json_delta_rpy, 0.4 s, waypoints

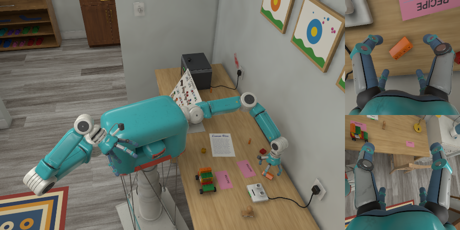R 315 -182 533, 51 55 -67, 62 -77 -16, 126, tips 0 -73 123, 72 0 123, 0 72 123, -72 0 123. L 355 641 63, -1 -2 -100, -92 -40 1, 102, tips 0 59 123, 56 0 123, 0 -57 123, -57 0 123. Base. Camera 1045 -333 1412, -67 32 -67, 43 90 1

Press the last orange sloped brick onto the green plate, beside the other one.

{"right": {"position": {"x": -0.2, "y": 0.3, "z": 0.0}, "rotation": {"roll": -0.1, "pitch": 0.0, "yaw": 0.0}, "ring": {"ring_x": 0.1, "ring_y": 0.0, "ring_z": 0.0}}, "left": {"position": {"x": 4.0, "y": 3.0, "z": -13.3}, "rotation": {"roll": 0.5, "pitch": -0.5, "yaw": -1.6}, "grip": 0.66, "thumb": {"thumb_x": 0.0, "thumb_y": -10.7, "thumb_z": 0.1}, "index": {"index_x": -8.6, "index_y": 0.0, "index_z": -0.1}, "middle": {"middle_x": 0.0, "middle_y": 9.3, "middle_z": 0.1}, "ring": {"ring_x": 9.2, "ring_y": 0.0, "ring_z": 0.1}}}
